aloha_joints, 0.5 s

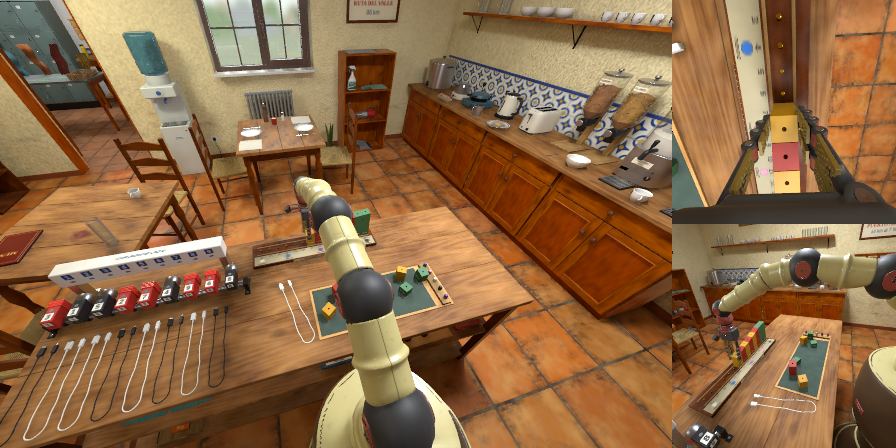R joints 20 55 17 46 0 61 94, 789 -269 99, 1 -1 -100, 92 -39 1, 39. Torso joints 250. Base. Camera 47 137 947, 57 -45 -69, -61 -79 0
[0.341, 0.963, 0.297, 0.795, 0.000, 1.066, 1.633, 0.30, 0.250, 0.000, 0.000, 0.000]

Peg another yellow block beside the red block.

[0.343, 0.965, 0.297, 0.794, 0.001, 1.066, 1.632, 0.44, 0.250, 0.000, 0.000, 0.000]
